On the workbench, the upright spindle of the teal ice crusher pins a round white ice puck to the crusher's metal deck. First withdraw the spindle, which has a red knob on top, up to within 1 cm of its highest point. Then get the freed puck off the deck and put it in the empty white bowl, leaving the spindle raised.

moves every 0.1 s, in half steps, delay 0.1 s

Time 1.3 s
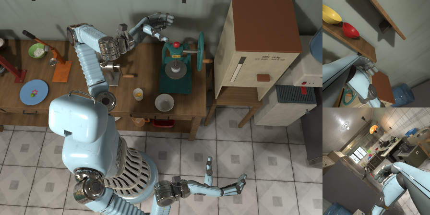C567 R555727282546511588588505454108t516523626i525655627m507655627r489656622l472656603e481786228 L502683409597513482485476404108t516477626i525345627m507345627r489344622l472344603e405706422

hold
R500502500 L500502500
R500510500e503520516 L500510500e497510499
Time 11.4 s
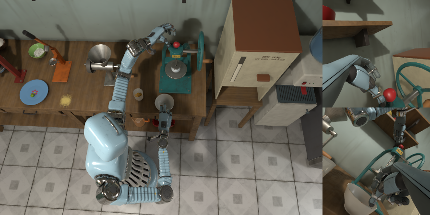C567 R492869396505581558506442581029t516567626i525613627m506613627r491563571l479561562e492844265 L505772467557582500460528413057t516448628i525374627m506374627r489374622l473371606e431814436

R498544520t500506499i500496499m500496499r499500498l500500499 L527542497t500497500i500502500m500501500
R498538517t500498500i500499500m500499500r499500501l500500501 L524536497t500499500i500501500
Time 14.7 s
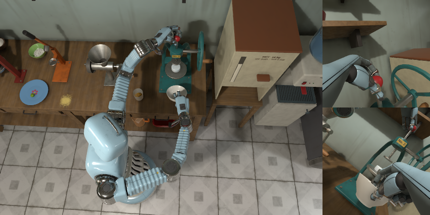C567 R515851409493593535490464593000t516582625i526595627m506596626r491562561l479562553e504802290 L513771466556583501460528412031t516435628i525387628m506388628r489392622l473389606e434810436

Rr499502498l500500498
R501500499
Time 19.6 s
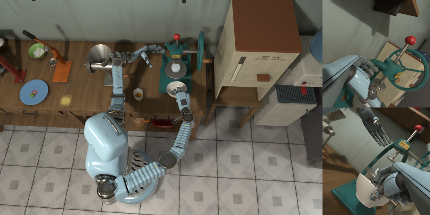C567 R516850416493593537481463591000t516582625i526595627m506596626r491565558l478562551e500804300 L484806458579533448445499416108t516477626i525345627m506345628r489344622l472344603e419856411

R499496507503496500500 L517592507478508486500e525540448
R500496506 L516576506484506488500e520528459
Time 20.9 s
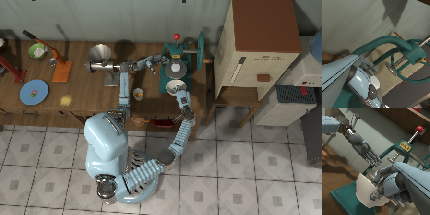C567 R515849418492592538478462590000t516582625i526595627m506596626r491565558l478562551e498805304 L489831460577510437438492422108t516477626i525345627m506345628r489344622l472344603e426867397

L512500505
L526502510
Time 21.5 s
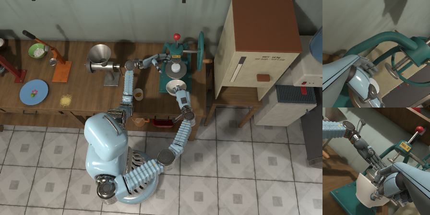C567 R515849418493592538479462590000t516582625i526595627m506596626r491565558l478562551e498805303 L500832464577511437438491422108t516477626i525345627m506345628r489344622l472344603e430865400

L553500504
L547500496
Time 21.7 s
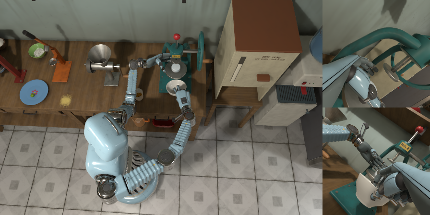C567 R516849418493592538479462590000t516582625i526595627m506596626r491565558l478562551e498805303 L506832465577511437438491422108t516477626i525345627m506345628r489344622l472344603e434864401

L535498485
L520498475
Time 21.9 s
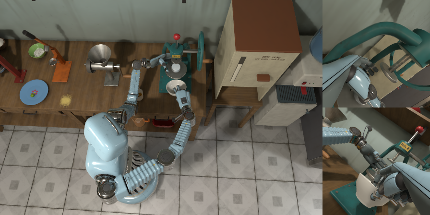C567 R515849418493592538478462590000t516582625i526595627m506596626r491565558l478562551e498805303 L511832464577511437438491422108t516477626i525345627m506345628r489344622l472344603e437864401

L508498470e509512478
L501498469e507512477
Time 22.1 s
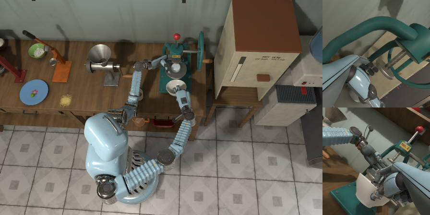C567 R515849418492592538478462590000t516582625i526595627m506596626r491565558l478562551e498805303 L513832461577511437438491422108t516477626i525345627m506345628r489344622l472344603e438865399

L499498467
L501498469
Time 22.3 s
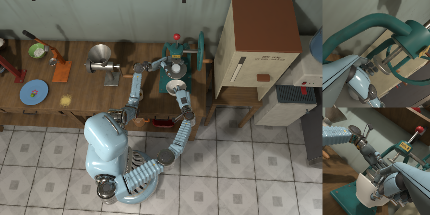C567 R515849418492592538478462590000t516582625i526595627m506596626r491565558l478562551e498805304 L513832458577511438438491422108t516477626i525345627m506345628r489344622l472344603e439867396

L500500470
L500500470
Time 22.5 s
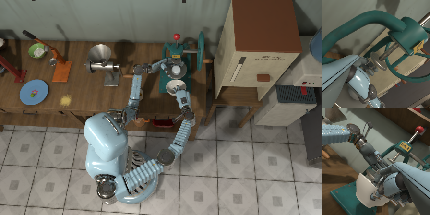C567 R515849418492592538478462590000t516582625i526595627m506596626r491565558l478562551e498805304 L513832454577511438438491422108t516477626i525345627m506345628r489344622l472344603e438868394

L500500470
L500498470
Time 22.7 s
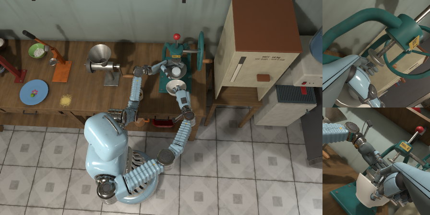C567 R515849418492592538478462590000t516582625i526595627m506596626r491565558l478562551e498805304 L513832451577511438438491422108t516477626i525345627m506345628r489344622l472344603e438869392

L501498469
L499500467e504510477
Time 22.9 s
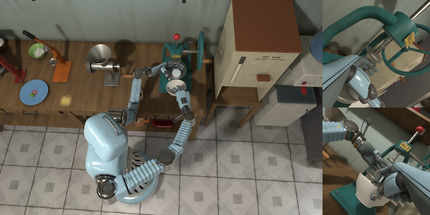C567 R515849418492592538478462590000t516582625i526595627m506596626r491565558l478562551e498805304 L513832448577511438438491422108t516477626i525345627m506345628r489344622l472344603e437870389

L498498469
L500498470
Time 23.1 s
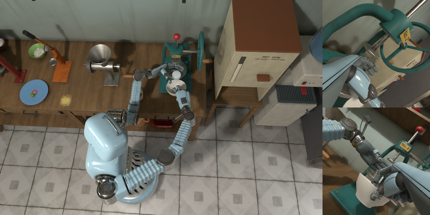C567 R515849418492592538478462590000t516582625i526595627m506596626r491565558l478562551e498805303 L513832444577511438438491422108t516477626i525345627m506345628r489344622l472344603e438872385

L500500473
L500500476
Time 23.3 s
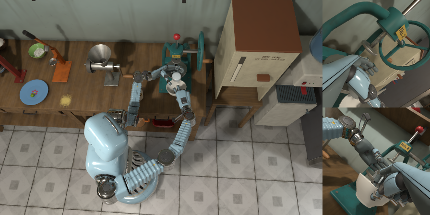C567 R515849418492592538478462590000t516582625i526595627m506596626r491565558l478562551e498805303 L513832441577511438438491422108t516477626i525345627m506345628r489344622l472344603e438872384

hold
hold
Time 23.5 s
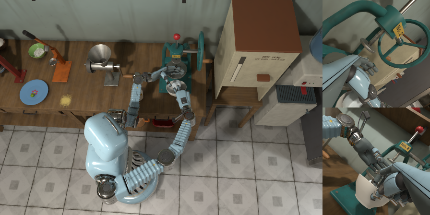C567 R515849418493592538478462590000t516582625i526596627m506597627r491565558l478562551e498805303 L513832439577511438438491422108t516477626i525345627m506345628r489344622l472344603e437873382

Ri497489496 L499498499
hold
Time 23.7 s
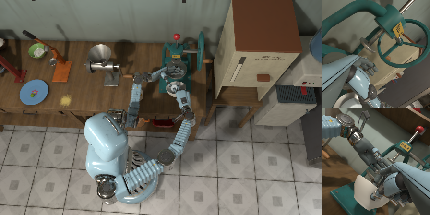C567 R515849418492592537478462590000t516582625i526596627m506597627r491565558l478562551e498805303 L513832439577511437438491422108t516477626i525345627m506345628r489344622l472344603e437873382

hold
R499500492504500501500 L487496497
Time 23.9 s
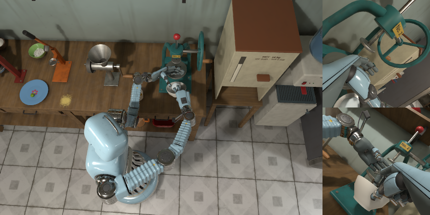C567 R515849418493592537478462590000t516582625i525596627m506597627r491565558l478562551e498805304 L513832439577511437438491422108t516477626i525345627m506345628r489344622l472344603e437873382

R499504486510500501500 L473492495
R500510476517500502500 L455486490e479500500
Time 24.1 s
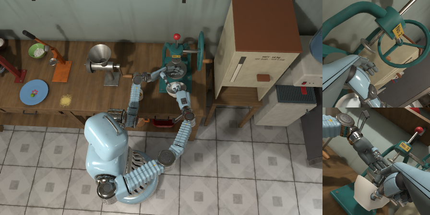C567 R516850417492592539479460589000t516582625i525596627m506597627r491565558l478562551e498806302 L511831439577511437438491422108t516477626i525345627m506345628r489344622l472344603e436873382

R497516468521500503500 L441482491e470500500
R491526459526502504500 L433478494e459498507
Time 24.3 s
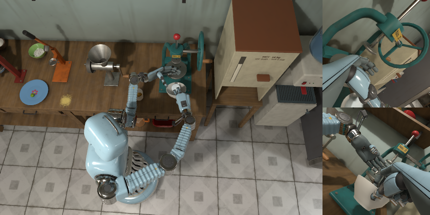C567 R515851415492589546479454586000t516582625i525596627m506597627r491565558l478562551e500810298 L506830438577511438438491422108t516477626i525345627m506345628r489344622l472344603e434873382

R479534457530506505500e497588431 L429476499e455496514
R464544462527512503500 L424474507e452490521
